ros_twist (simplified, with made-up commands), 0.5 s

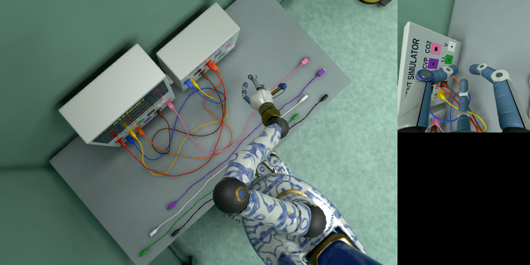R 534 -213 120, 75 -33 -58, -53 24 -82, 25, tips 0 -20 146, 18 10 147, -18 10 147. Base. Camera 454 126 1274, 6 -5 -100, -66 -75 0

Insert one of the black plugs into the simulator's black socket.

twist: {linear: {x: -0.104, y: -0.134, z: -0.024}, angular: {x: 0.01, y: 0.00, z: -0.70}}
gripper: {position: 0.025}
thumb: {thumb_x: 0.000, thumb_y: 0.000, thumb_z: 0.000}
index: {index_x: 0.000, index_y: 0.000, index_z: 0.000}
middle: {middle_x: 0.000, middle_y: 0.000, middle_z: 0.000}
cmd_vel: {linear: {x: 0.000, y: 0.000}, angular: {z: 0.000}}
